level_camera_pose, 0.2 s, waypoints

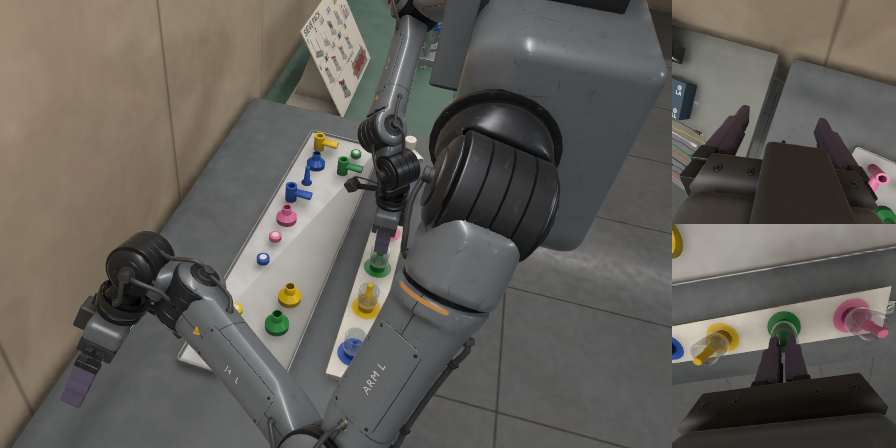R 184 923 924, 0 100 0, 25 0 97, 11. L -286 789 492, -41 88 -25, 8 31 95, 94. Base. Camera 1010, 6 68 73, 100 -9 0
R546731481500600500525500597011 L428697373459588475508531595094 B500500500

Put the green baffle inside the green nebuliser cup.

R546731481500600500525500597036
